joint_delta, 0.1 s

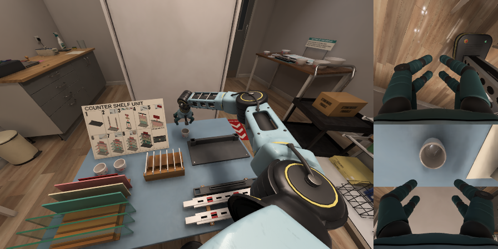R joints 93 55 -109 70 -101 58 141, 621 -449 848, 35 -20 -91, 50 87 0, 68, tips 19 -43 131, 19 42 131, -19 42 131, -19 -42 131. L joints 95 133 -84 130 -86 100 -93, 205 500 949, 0 0 -100, 0 -100 0, 12, tips 19 15 131, 19 -14 131, -19 -14 131, -19 14 131. Torso joints 640. Base. Head -40 40. Camera 118 -54 1350, 59 -49 -64, -64 -77 0

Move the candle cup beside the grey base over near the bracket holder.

R513565497594482487460501t500500499i500501500m500501500r500500500 L500501500500500500500501t500500500i500500500m500500500r500500500 B500500500
